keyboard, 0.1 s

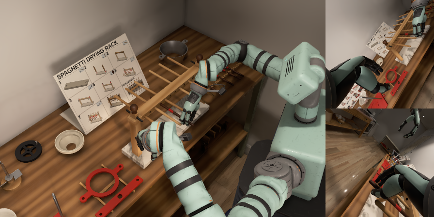R 104 1007 912, -6 99 -9, -64 -11 -76, 18, tips 12 24 105, 18 55 105, 3 54 106. L -38 864 657, 0 100 0, 56 0 -83, 35, tips 12 -16 105, 18 -63 105, 4 -63 105. Base. Camera 1250, 0 72 70, 100 -1 0

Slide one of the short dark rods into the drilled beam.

R> d1 L> x1
